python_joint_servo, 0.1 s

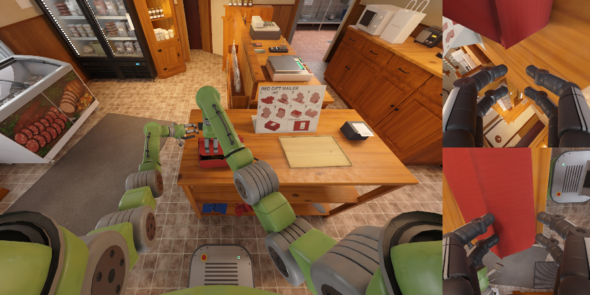R joints -27 21 68 24 59 -147 -93, 554 43 1063, 2 -1 -100, -100 2 -2, 59, tips 18 -38 146, 18 38 146, -18 38 147, -18 -35 146. L joints 14 32 20 37 77 -81 -80, 746 168 950, 52 -65 -55, 4 66 -75, 25, tips 19 21 147, 18 -20 147, -18 -20 146, -18 21 146. Torso joints 765. Base. Head 0 52. Camera 111 3 1605, 62 0 -79, 0 -100 0
right.servo_j([-0.476, 0.370, 1.194, 0.413, 1.024, -2.568, -1.617])
right.gripper.move(0.059)
right.move_thumb(0.018, -0.038, 0.146)
right.move_index(0.018, 0.038, 0.146)
right.move_middle(-0.018, 0.038, 0.147)
right.move_ring(-0.018, -0.035, 0.146)
left.servo_j([0.242, 0.551, 0.353, 0.653, 1.351, -1.421, -1.388])
left.gripper.move(0.025)
left.move_thumb(0.019, 0.021, 0.147)
left.move_index(0.018, -0.020, 0.147)
left.move_middle(-0.018, -0.020, 0.146)
left.move_ring(-0.018, 0.021, 0.146)
torso.move(0.765)
base.move(0.000, 0.000, 0.000)
head.move(0.000, 0.902)

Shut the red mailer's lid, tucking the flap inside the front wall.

right.servo_j([-0.476, 0.377, 1.185, 0.409, 1.024, -2.566, -1.619])
right.move_thumb(0.018, -0.037, 0.146)
right.move_index(0.018, 0.038, 0.147)
right.move_middle(-0.018, 0.039, 0.146)
right.move_ring(-0.018, -0.043, 0.147)
left.servo_j([0.163, 0.471, 0.420, 0.678, 1.278, -1.430, -1.192])
left.move_index(0.018, -0.021, 0.147)
left.move_middle(-0.018, -0.021, 0.146)
